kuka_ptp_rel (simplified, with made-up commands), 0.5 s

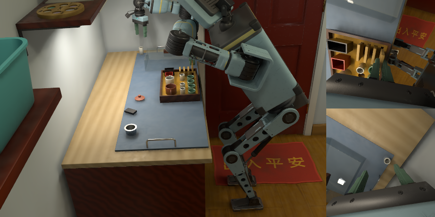R joints 140 45 -94 47 -84 101 -40, 633 -475 161, 3 4 -100, 68 -73 -1, 73. L joints 144 -4 -90 106 110 -83 19, 316 -98 107, 0 1 -100, -100 -1 0, 8. Torso joints 311. Base. Camera 359 1755 931, 7 -85 -52, -100 -3 -7

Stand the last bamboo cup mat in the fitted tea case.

R: PTP_REL {A1 -1.09, A2 -7.07, A3 -1.46, A4 -16.17, A5 -2.00, A6 1.18, A7 -6.76}
L: PTP_REL {A1 -1.05, A2 -0.23, A3 -1.10, A4 0.36, A5 -1.12, A6 0.79, A7 0.44}
L: GRIP(0.0)
